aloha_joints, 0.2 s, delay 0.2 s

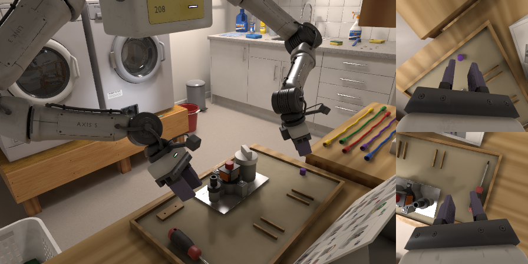R joints 11 57 -62 123 5 -49 -128, 348 -222 163, 55 25 -80, 42 -91 1, 34. L joints 43 39 -91 104 26 -82 -59, 410 211 112, 27 26 -93, 69 -72 0, 29. Torso joints 748. Base. Camera 761 -579 570, -65 62 -43, 70 71 -4
[0.753, 0.682, -1.588, 1.807, 0.455, -1.423, -1.031, 0.31, 0.189, 0.995, -1.089, 2.151, 0.085, -0.861, -2.231, 0.36, 0.748, 0.000, 0.000, 0.000]

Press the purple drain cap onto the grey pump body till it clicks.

[0.698, 0.629, -1.603, 1.653, 0.408, -1.319, -1.027, 0.31, 0.189, 0.995, -1.089, 2.150, 0.085, -0.861, -2.231, 0.36, 0.748, 0.000, 0.000, 0.000]
